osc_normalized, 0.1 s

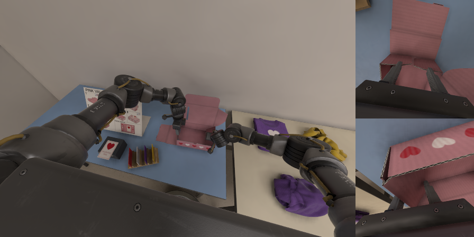R 563 -111 52, 52 7 -85, -3 100 6, 46. L 557 113 80, 2 -5 -100, 100 -3 2, 64. Base. Camera 115 20 774, 60 14 -79, 23 -97 0

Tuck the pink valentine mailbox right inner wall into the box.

[0.000, 0.000, 0.000, 0.000, 0.000, 0.000, 0.32, 0.000, 0.000, 0.000, 0.000, 0.000, 0.000, -0.16, 0.000, 0.000, 0.000]
